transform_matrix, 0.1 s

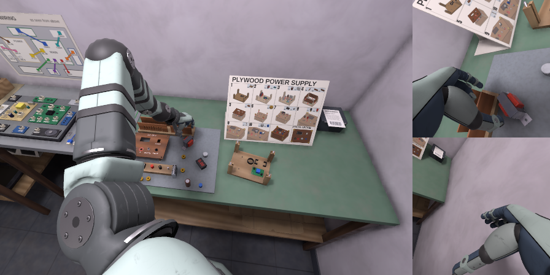R 332 -453 549, 0 0 -100, 100 0 0, 81, tips 13 -10 103, 18 89 104, 3 90 105, -11 90 102. L 450 495 105, -1 -1 -100, -100 -3 1, 39, tips 13 -4 104, 13 -75 105, 6 -36 62, -9 -34 55. Base. Head 43 52. Camera 108 52 765, 45 42 -79, 69 -73 0
right matrix: 0.000 1.000 -0.002 0.332 1.000 0.000 0.001 -0.453 0.001 -0.002 -1.000 0.549; gripper: 0.081; thumb: 0.013 -0.010 0.103; index: 0.018 0.089 0.104; middle: 0.003 0.090 0.105; ring: -0.011 0.090 0.102
left matrix: 0.030 -0.999 -0.009 0.450 -1.000 -0.030 -0.007 0.495 0.006 0.009 -1.000 0.105; gripper: 0.039; thumb: 0.013 -0.004 0.104; index: 0.013 -0.075 0.105; middle: 0.006 -0.036 0.062; ring: -0.009 -0.034 0.055
base: 0.000 0.000 0.000
head: 0.757 0.906

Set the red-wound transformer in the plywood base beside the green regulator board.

right matrix: 0.000 1.000 -0.002 0.332 1.000 0.000 0.002 -0.452 0.002 -0.002 -1.000 0.550
left matrix: 0.032 -0.999 -0.008 0.450 -0.999 -0.032 -0.007 0.494 0.007 0.008 -1.000 0.103; gripper: 0.040
